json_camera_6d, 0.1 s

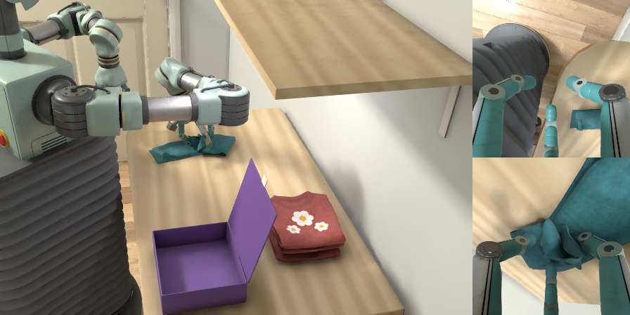R -98 -53 1618, 36 78 50, -43 -34 84, 50, tips 0 -33 147, 28 16 146, -29 16 146. L -377 -148 1626, -4 83 56, 54 -45 71, 50, tips 0 33 147, 28 -17 146, -29 -17 147. Base. Camera 890, 4 -83 -56
{"right": {"position": [-0.098, -0.053, 1.618], "rotation": [-0.825, 0.523, -0.215, -0.432, -0.337, 0.837], "gripper": 0.050, "thumb": [0.000, -0.033, 0.147], "index": [0.028, 0.016, 0.146], "middle": [-0.029, 0.016, 0.146]}, "left": {"position": [-0.377, -0.148, 1.626], "rotation": [-0.843, -0.324, 0.430, 0.537, -0.452, 0.712], "gripper": 0.050, "thumb": [0.000, 0.033, 0.147], "index": [0.028, -0.017, 0.146], "middle": [-0.029, -0.017, 0.147]}, "base": [0.000, 0.000, 0.000]}

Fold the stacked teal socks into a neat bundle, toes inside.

{"right": {"position": [-0.105, -0.055, 1.616], "rotation": [-0.847, 0.471, -0.248, -0.444, -0.368, 0.817], "gripper": 0.052, "thumb": [0.000, -0.034, 0.147], "index": [0.031, 0.018, 0.147], "middle": [-0.029, 0.016, 0.147]}, "left": {"position": [-0.377, -0.148, 1.626], "rotation": [-0.843, -0.324, 0.430, 0.537, -0.452, 0.712], "gripper": 0.050, "thumb": [0.000, 0.033, 0.147], "index": [0.028, -0.017, 0.146], "middle": [-0.029, -0.017, 0.146]}, "base": [0.000, 0.000, 0.000]}
